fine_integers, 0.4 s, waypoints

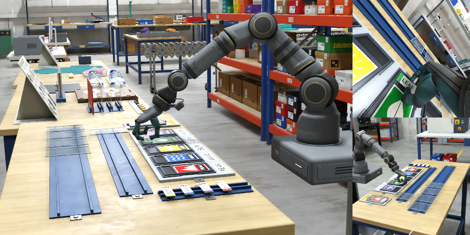R 579 -148 8, 0 -6 -100, 100 -2 0, 10, tips 14 22 91, 15 53 92, 5 36 61. Base. Camera 849 1494 423, -21 -96 -20, -97 22 -2
57947,-14798,793,22122,21688,-618,968,1439,2233,9072,1474,5273,9163,502,3648,6082,0,0,0

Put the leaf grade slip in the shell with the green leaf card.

57951,-14730,522,22113,21694,-618,1234,1439,1993,9062,1470,5486,9183,497,3649,6073,-9,0,1
